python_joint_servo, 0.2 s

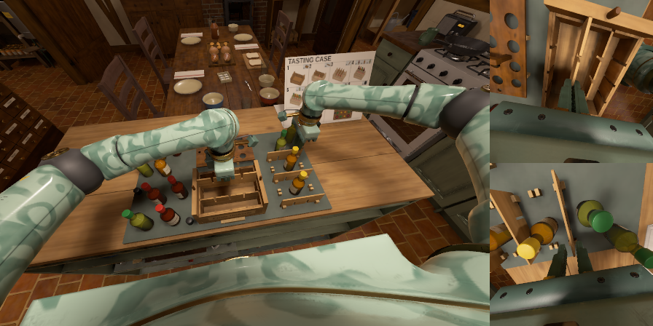R joints 86 47 -101 89 110 -87 -22, 493 -279 97, 0 1 -100, 100 1 0, 18. L joints 69 13 -81 101 109 -120 36, 380 4 121, 0 0 -100, -100 0 0, 3. Torso joints 427. Base. Camera 110 -12 573, 57 -9 -82, -16 -99 0
right.servo_j([1.495, 0.820, -1.759, 1.557, 1.928, -1.512, -0.380])
right.gripper.move(0.018)
left.servo_j([1.211, 0.234, -1.416, 1.770, 1.896, -2.102, 0.625])
left.gripper.move(0.003)
torso.move(0.427)
base.move(0.000, 0.000, 0.000)

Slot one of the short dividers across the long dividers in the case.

right.servo_j([1.453, 0.807, -1.762, 1.532, 1.887, -1.468, -0.401])
left.servo_j([1.140, 0.231, -1.413, 1.741, 1.808, -2.078, 0.577])
left.gripper.move(0.000)
